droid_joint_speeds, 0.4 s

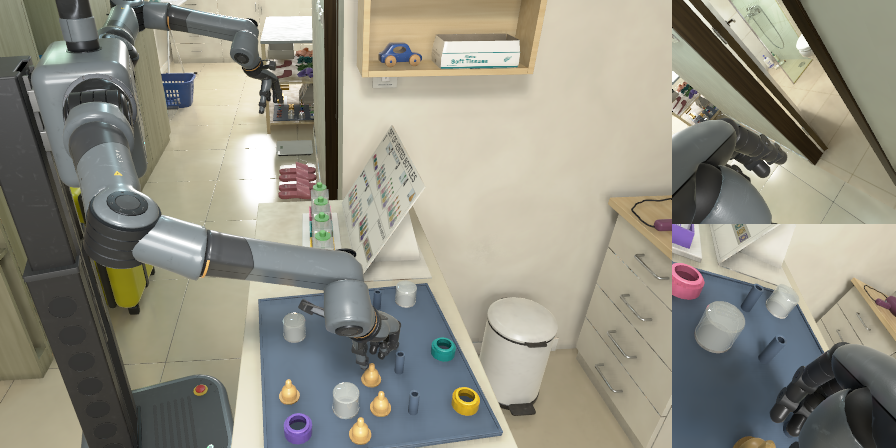R joints -1 78 -18 83 112 -43 -55, 474 -533 912, 0 0 -100, 84 55 0, 25, tips 17 26 124, 25 68 125, 6 67 125, -13 40 67. L joints 57 102 -61 109 -116 71 -98, 518 424 1118, 0 0 -100, -64 -77 0, 96, tips 17 13 122, 29 -106 123, 6 -107 125, -18 -107 121. Torso joints 784. Camera 168 -1184 1627, 29 81 -51, 94 -34 0

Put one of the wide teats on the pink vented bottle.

[0.05, -0.11, -0.05, -0.10, -0.05, 0.01, -0.06, 0.88, 0.000, 0.011, 0.000, -0.001, -0.013, 0.000, 0.000, -0.014, 0.000, 0.000, 0.000, 0.000, 0.00, 0.00, 0.00, 0.00, 0.00, 0.00, 0.00, 0.00, 0.000, 0.000, 0.000, 0.000, 0.000, 0.000, 0.000, 0.000, 0.000, 0.000, 0.000, 0.000, 0.000]
